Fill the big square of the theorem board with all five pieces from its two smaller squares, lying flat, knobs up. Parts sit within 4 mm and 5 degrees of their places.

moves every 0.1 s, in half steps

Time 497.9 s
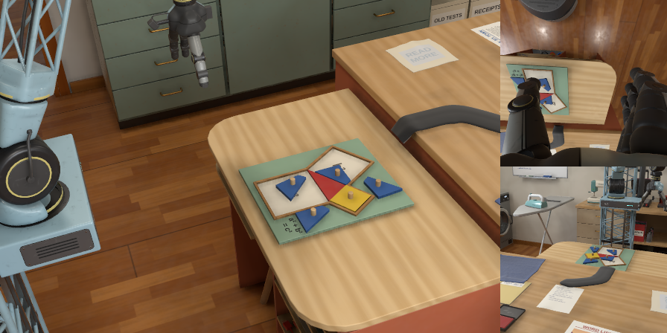C537 R446704643500600500467500594152t500408676i530590678m500590678r470590678e406573553

hold
Ri500503499r500503499
Ri500513494r500513494
Ri500520490r500520490
Ri500528483r500528483
Ri500521485r500521485
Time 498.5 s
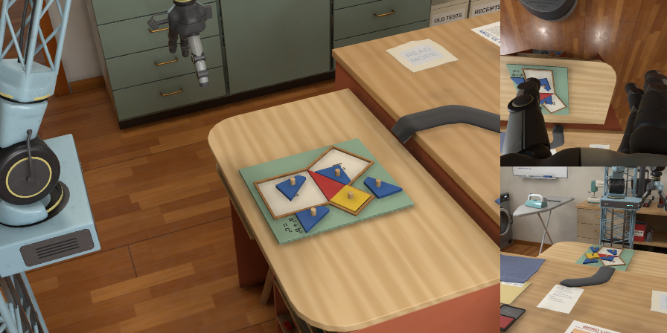C537 R446704643500600500467500594152t500407676i530616665m500590678r470616665e406573553

Ri500511491r500511491
Ri500505496r500505496
hold
Ri500507494r500507494
R504502498t500504500m500497500
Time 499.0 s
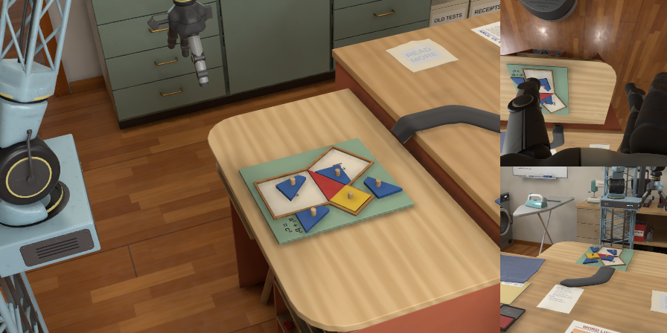C537 R446704643500600500467500594152t500407676i530622660m500590678r470622660e406573553

R509506494t500507500i500503497m500493500r500503497
R522518486t500510500m500490500
R538532475t500510499m500490499
R555548465t500509499m500490499
R567558458t500508500m500490500
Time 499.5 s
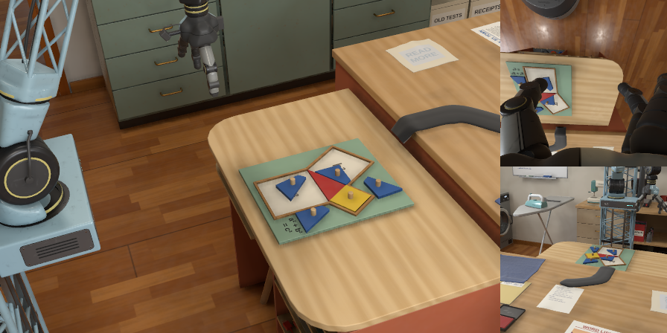C537 R454711637499600500467500594129t500422676i530625657m500574678r470625657e411574553

R572566454t500507500m500490500
R573570455t500506500m500489500
R574572454t500507500m500489500
R574572454t500507500m500489500
R573572453t500508499m500489500
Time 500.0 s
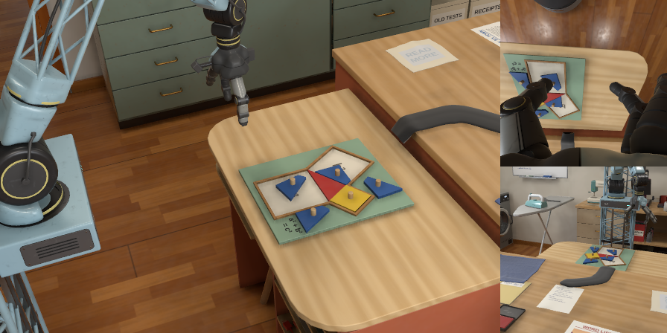C537 R473729626499600500467500594103t500431676i530625657m500558678r470625657e424581554

R572572454t500508499m500489500
R573572453t500509500m500488500
R574572454t500509500m500488500
R571572456t500509500m500488500
R569570458t500509500m500488500
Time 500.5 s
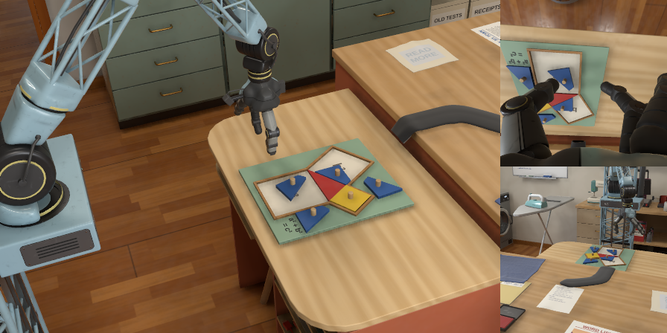C537 R491748614499600500467500594073t500443676i530625657m500540678r470625657e440592554

R563566460t500509500m500489500
R556562463t500510500m500495500
R550558469t500511500m500495500
R542552473t500512500m500496500
R533544479t500512500
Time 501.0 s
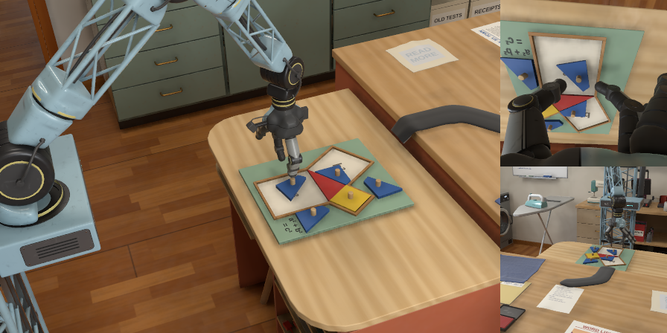C537 R504763606499600500467500594049t500458676i530625657m500530678r470625657e453603553

R524534485t500512500
R516528491501500498500t500503499i500499501m500494499r500499501
R509520494t500508498i500494505m500485496r500494505
R504512498t500502500i500501500m500501500r500501500
R501506498t500503500i500501499m500501500r500501499
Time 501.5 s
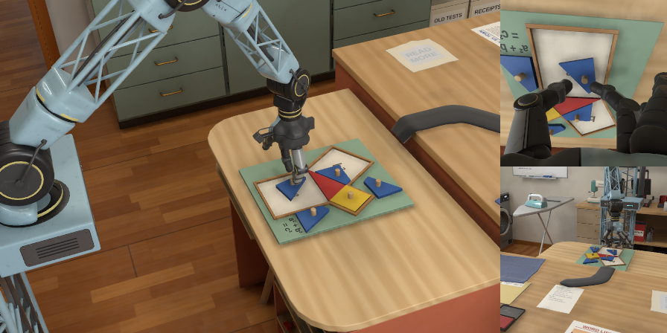C537 R507768604500600500467500594032t500467675i530622659m500523677r470622659e457607553

Rt500501501i500503497m500509502r500503497
Rm500505501
R500500500
hold
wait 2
R499510502t500502500m500499500
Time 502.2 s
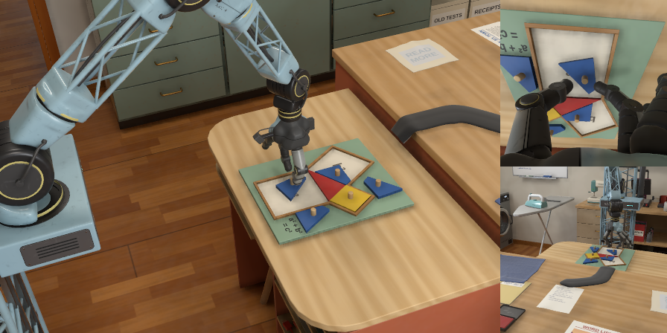C537 R507769604500600500467500594037t500468676i530624657m500529678r470624657e457608554

R499520504t500506500m500495500
R501526506t500509500m500492500
R502524504t500511500m500489500
R500518500t500511500m500489500
R498512499t500502499i500500501m500497499r500500501
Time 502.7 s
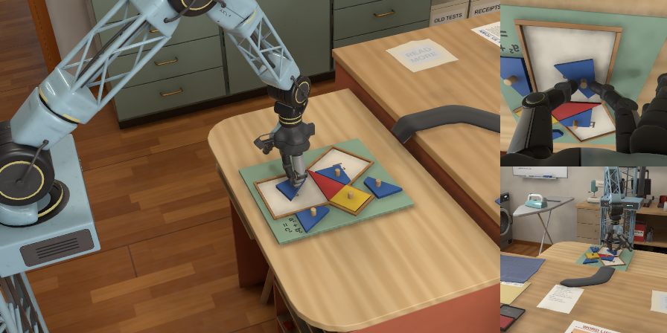C537 R507774605500600500467500594016t500479676i530624657m500519678r470624657e460611556

R500504500t500508497i500497503m500488496r500497503
Rt500502500i500500501m500498500r500500501
Rt500500501m500501501
Rt500506498i500497502m500491497r500497502
Rt500513494i500493506m500480490r500493506
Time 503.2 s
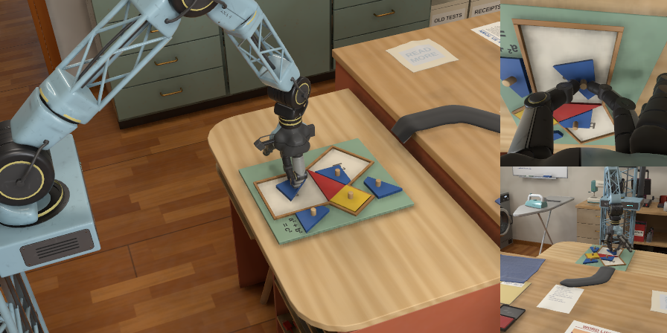C537 R507775605500600500467500594011t500481676i530623658m500516677r470623658e460612556

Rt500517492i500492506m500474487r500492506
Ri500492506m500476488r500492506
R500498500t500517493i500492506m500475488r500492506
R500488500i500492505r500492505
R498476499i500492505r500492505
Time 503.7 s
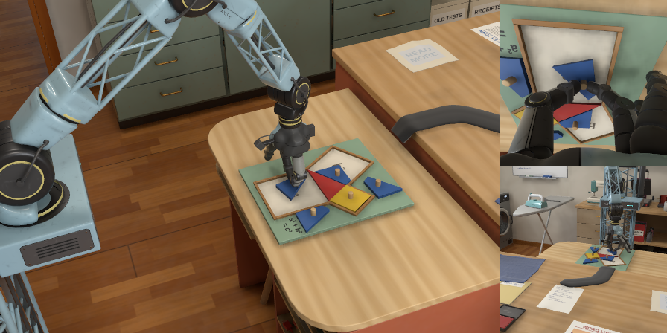C537 R507775605500600500467500594007t500483675i530612667m500514676r470612667e460611556

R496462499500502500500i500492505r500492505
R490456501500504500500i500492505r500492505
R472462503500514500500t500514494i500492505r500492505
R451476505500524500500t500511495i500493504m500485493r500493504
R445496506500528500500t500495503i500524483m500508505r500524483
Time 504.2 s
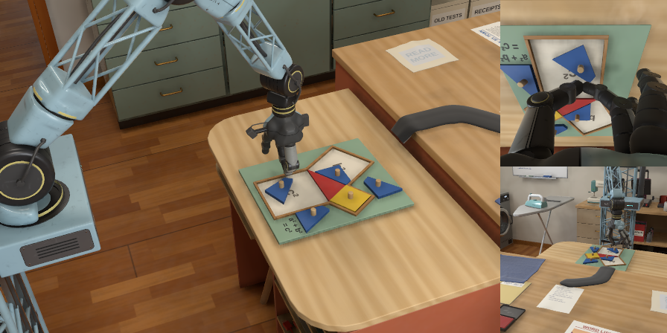C537 R502765605500600500476500597000t500488673i530599675m500506673r470599675e453603555

R464504507t500496502i500525483m500505503r500525483
R487504501t500503500i500515490m500495499r500515490
Rt500499501i500507494m500503501r500507494
R500500500500500500500t500501500m500499500
Rt500497501i500503497m500503501r500503497
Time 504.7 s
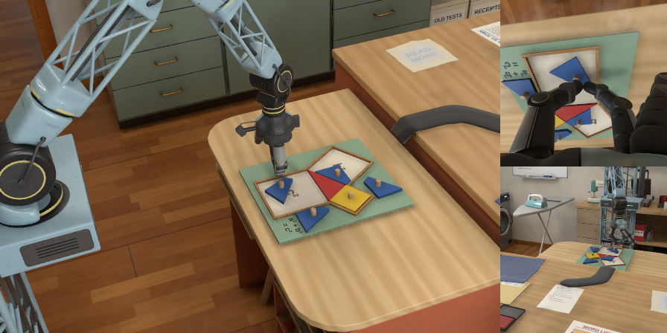C537 R497766606500600500483500599000t500487675i530622659m500509676r470622659e450602558

Rt500490501m500510501
R500498500t500484501i500501499m500518502r500501499
Rt500484500m500518501
R500496500499500502500
R501494498m500505500
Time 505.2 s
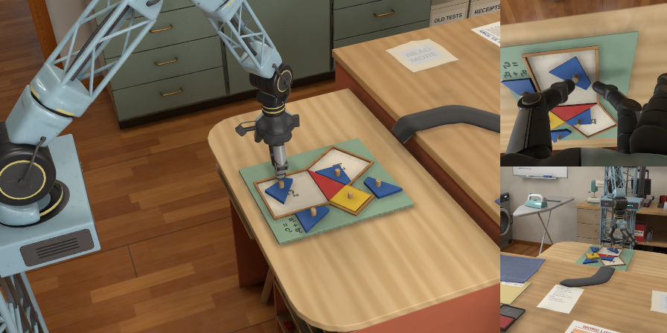C537 R497766606500600500483500599034t500470676i530625657m500528678r470625657e450602558

R501496496t500498500
R498502492
R499510487
R498514482
R499516483
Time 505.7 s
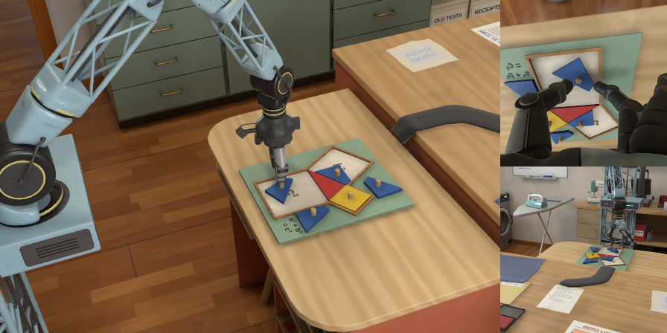C537 R497767604500600500483500599037t500468676i530625657m500529678r470625657e451602557

R501516488
R501512496
hold
hold
hold
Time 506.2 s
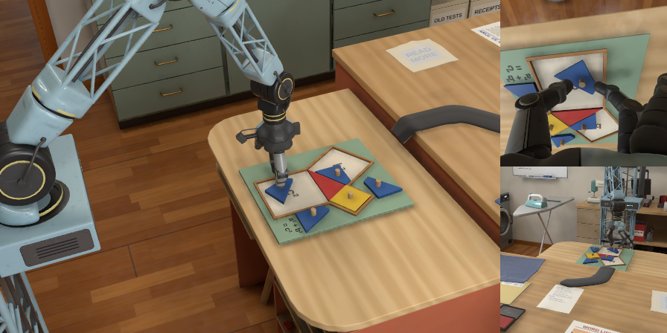C537 R497769602500600500483500599037t500468676i530625657m500529678r470625657e452603557

hold
R506502499t500502500m500498500
R511506498t500505500m500494500
R511516498t500508500m500491500
R508522498t500511500m500489500
R503524499t500511500m500489500
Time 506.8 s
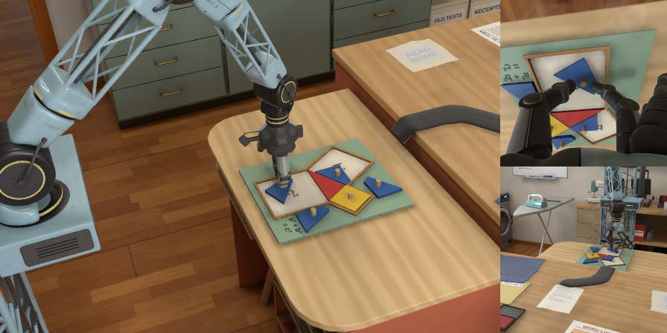C537 R499771602500600500483500599025t500474676i530625657m500523678r470625657e454606557

R503520499501500498500t500501500m500497499
R500512500t500507498i500496504m500488496r500496504
Rt500514495i500493506m500479491r500493506
Rt500519492i500493506m500473487r500493506
Ri500492506m500475488r500492506
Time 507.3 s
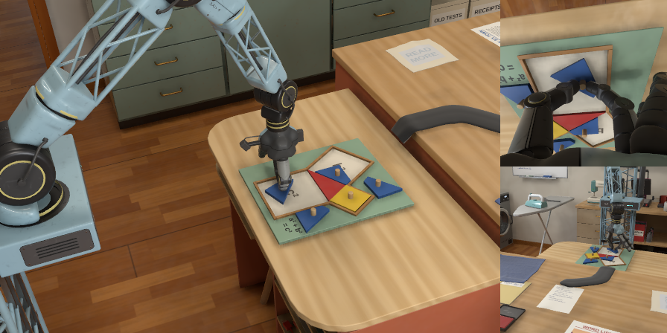C537 R499774602500600500483500599007t500482675i530619662m500513677r470619662e455607558

Ri500492506r500492506
Ri500492506r500492506
Ri500492505r500492505
R500498500i500492505r500492505
R500488500i500493504r500493504
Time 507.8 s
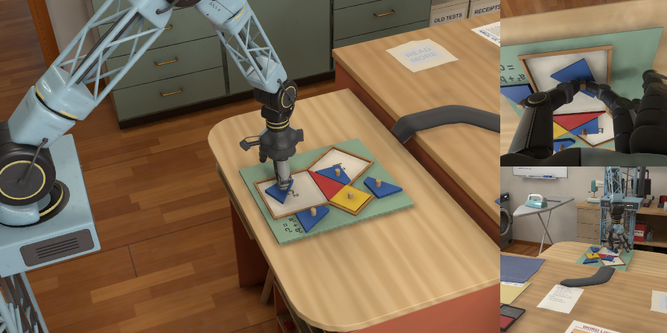C537 R499774602500600500483500599007t500482675i530608670m500513677r470608670e455607558

R500476500i500492504r500492504
R499462497500498500500
R499456497500494500500i500494503r500494503
R499462490500482500500i500494503r500494503
R498474484499468502500
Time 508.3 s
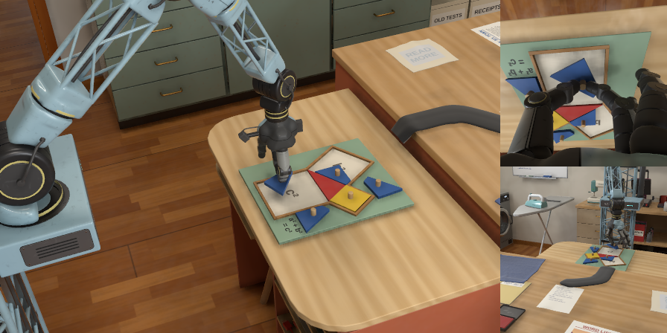C537 R499766602500600500478500598007t500482675i530597675m500513677r470597675e452602554

R498488474499452502500
R496496471500442500500
R495500468500436500500
R495500468500436500500
R495500468499436502500
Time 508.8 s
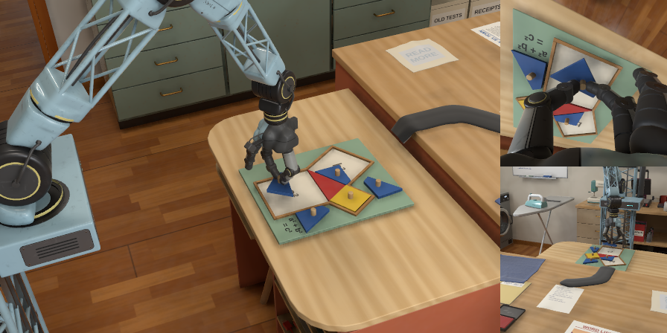C537 R498765594500600500434500575007t500482675i530595676m500513677r470595676e455601543

R495500468499436502500
R497500469502438501500
R497502469502440501500
R498506474500450500500
R498512482500464500500
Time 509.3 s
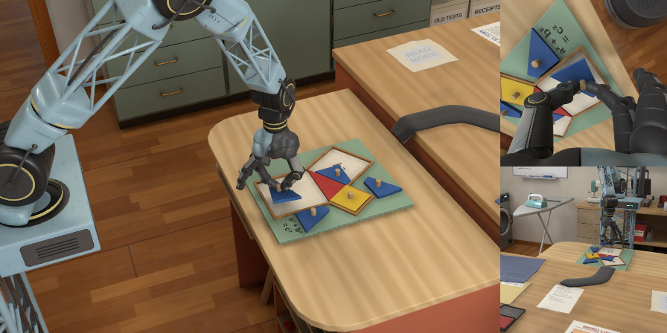C537 R497765587499600500405499532007t500482675i530595677m500513677r470595677e458602531

R498520492500480500500
R499524494
R500520500
R500514500500500500500
R500506500
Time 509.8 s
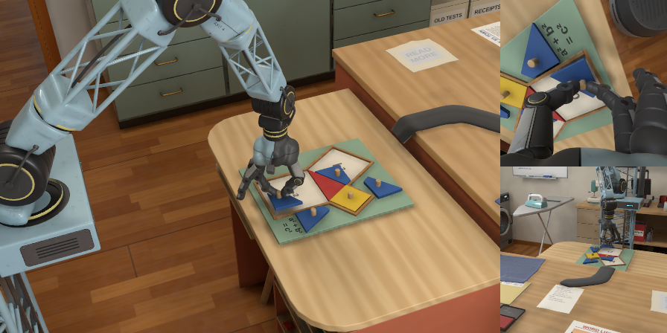C537 R497770586499600500403499523007t500482675i530595677m500513677r470595677e461605531

hold
hold
hold
hold
R499506502500496500500
R498510503501492503500
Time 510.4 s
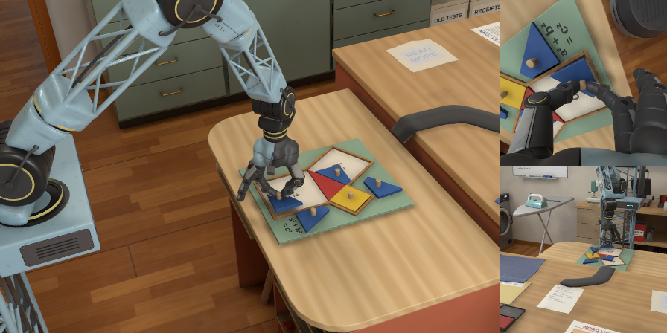C537 R497771586499600500402499521007t500482675i530595677m500513677r470595677e461605531

R498514503
R500514500
R500514500
R499510497
R499506494
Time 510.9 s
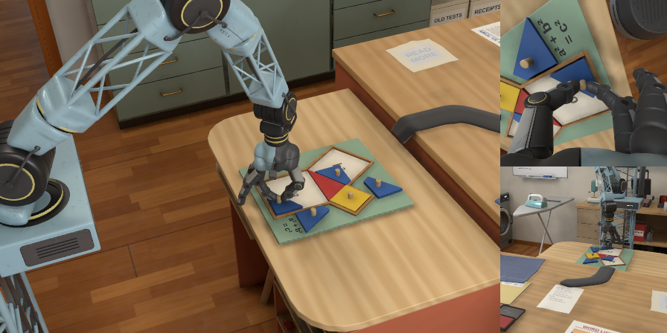C537 R497774586498600500402498520007t500482675i530595677m500513677r470595677e464608531

R496502492
R496502495
R498502496
hold
hold
Rt500513495m500480491
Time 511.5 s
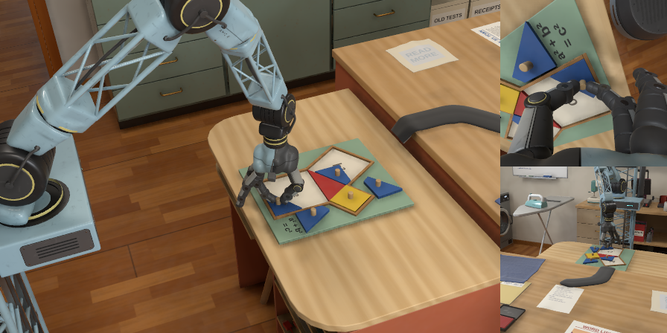C537 R496775585498600500402498520007t500482675i530595677m500513677r470595677e464608531

Rt500504499m500493498
Rt500499500m500500501
R500498500m500501500
R500496500t500500499
R500492500t500500499m500501499
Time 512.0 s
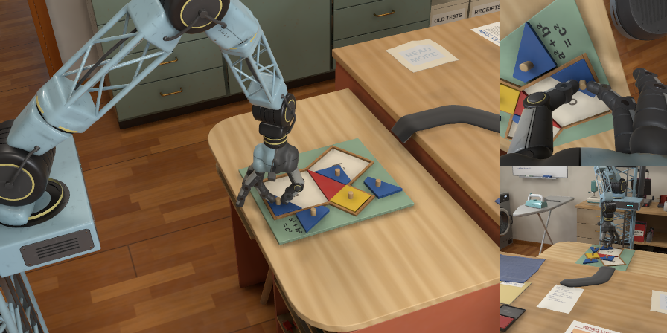C537 R496774585498600500402498520011t500480675i530595677m500515677r470595677e463608531

R498486499t500497499m500502499
R500478500t500492500i500510495m500509500r500510495
R501470498499502502500t500488501i500517491m500513501r500517491
R508466496499508502500i500519489r500519489
R519472489499522502500t500495501i500516489r500516489
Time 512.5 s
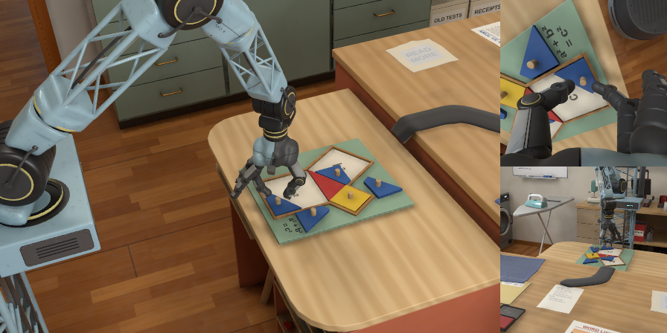C537 R496768584497600500402497522032t500471675i530610669m500526678r470610669e461605529

R530484484496536502500i500512491r500512491
R541494479496548502500t500499500i500510492r500510492
R546500478496554502500m500501500
R548500475496558502500i500503497r500503497
R548500475495558504500
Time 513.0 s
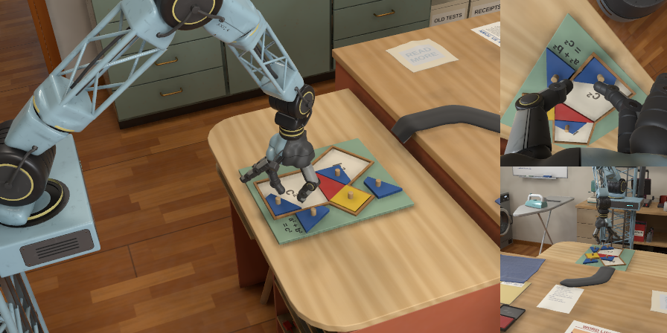C537 R506766579495600499419497559037t500468676i530624658m500529678r470624658e461605529

R548500475493558503500r500501499
R548500475494558501500i500504497r500504497
R542504477494550501500
R537506481496542499500i500503497r500502498
R522508488496526499500i500501499
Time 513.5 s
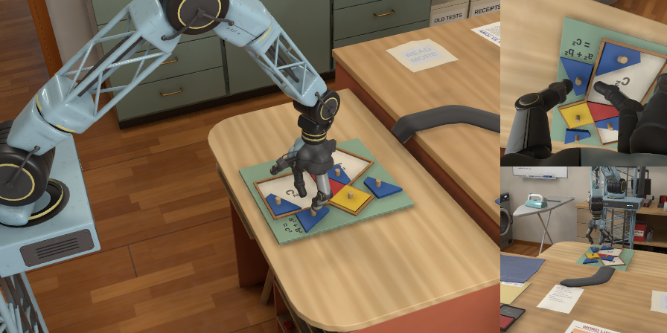C537 R517767573492600497454499589037t500468676i530625657m500529678r470625657e464609531

R511506495498512499500
R502506497500504500500
hold
hold
hold
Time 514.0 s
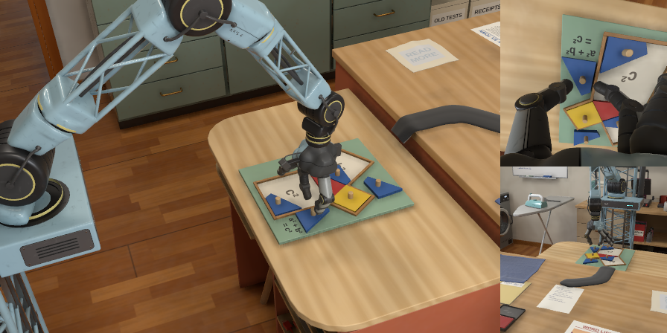C537 R519768573492600497460500592037t500468676i530625657m500529678r470625657e465610531

hold
hold
R500510500t500503500m500497500
R500520500t500506500m500494500
R501526498t500509500m500490500
R501524498t500511500m500489500
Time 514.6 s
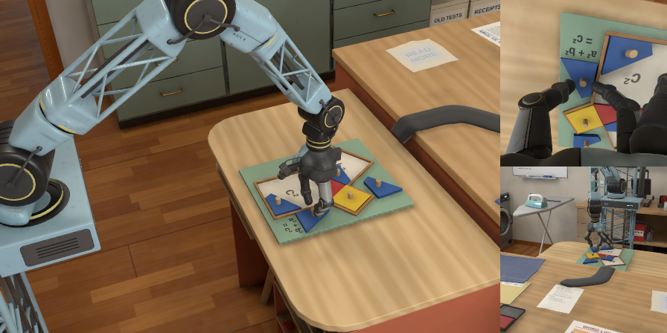C537 R519772572492600497460500592024t500475676i530625657m500522678r470625657e466612532

R500518500t500511500m500489500
R499512502t500502500i500499501m500496499r500499501
R499506502t500508497i500494505m500487495r500495505
Rt500504499i500499501m500494498r500499501
Rt500511496i500495504m500485494r500496503
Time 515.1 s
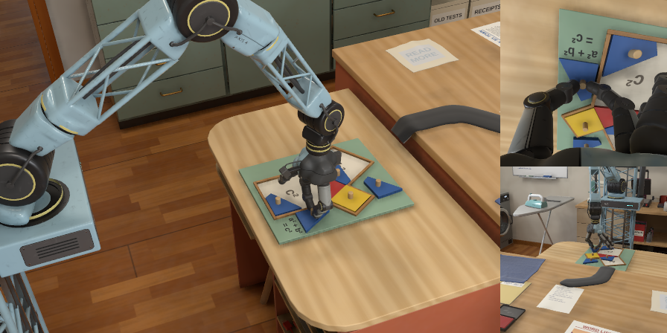C537 R519774573492600497460500592009t500481675i530622659m500514677r470622659e467613533

Rt500517493i500492506m500476489r500494505
Rt500518492i500492506m500474487r500492506
Ri500492506m500475488r500492506
Rt500517493i500492505r500492506
R500498500t500516493i500492505m500476489r500492505
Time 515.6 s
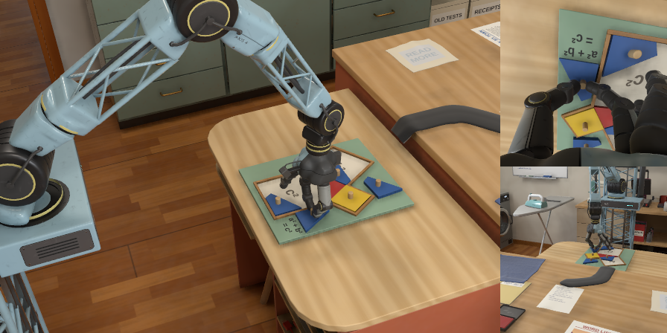C537 R519774573492600497460500592007t500483675i530610668m500513677r470611668e467613533

R500488500i500492505r500492505
R500476500i500492505r500492505
R499462502i500492505r500492505
R496456507i500492504m500477489
R483462522
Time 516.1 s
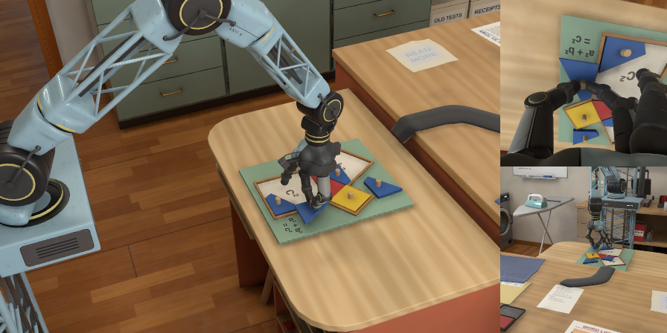C537 R518767574492600497460500592007t500483675i530598675m500513677r470600675e464609532

R468476541
R453490563t500515494i500497501
R443496577
R438500581
R437500583500498500500
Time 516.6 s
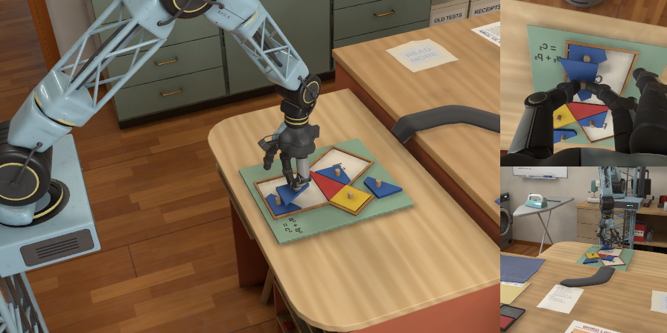C537 R505765590492600497460500592007t500482675i530594676m500513677r470599675e459605541

R440500582
R442500579m500478490
R452506564
R463512548
R481522525
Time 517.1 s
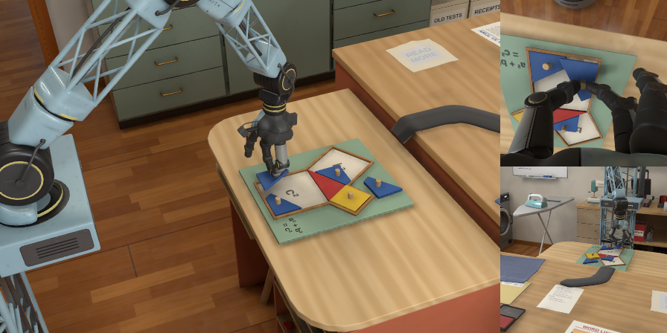C537 R494766607492600496459500591007t500483675i530594676m500513677r470599675e455605553

R491526511
R500522500
R500514500
R500506500
hold
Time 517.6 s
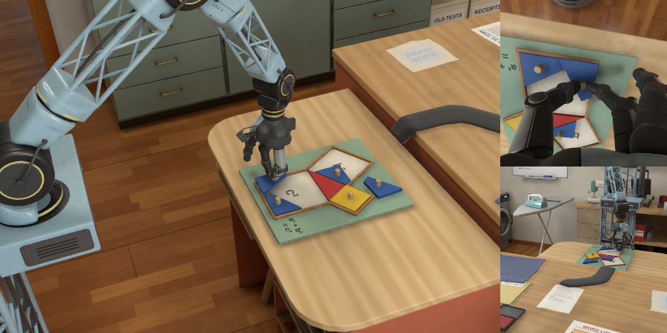C537 R493770608492600497459500591007t500483675i530594676m500513677r470599675e457608555

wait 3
R501502498
R501506498502498501500
R501510498
R501510498
R504506498
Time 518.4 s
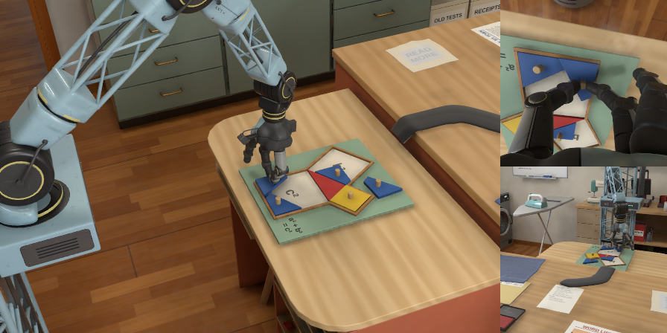C537 R493772607492600497458499591007t500483675i530594676m500513677r470599675e458609555

R505502496
R505502496
R504506498
R499508502
R496508502
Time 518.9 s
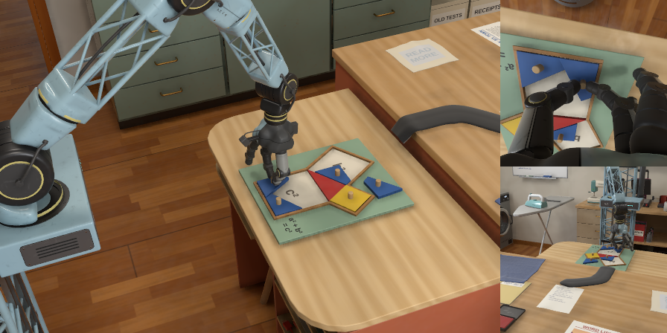C537 R494773607492600497458499591007t500483675i530594676m500513677r470599675e459610555

hold
R497504501
R497502501
hold
hold
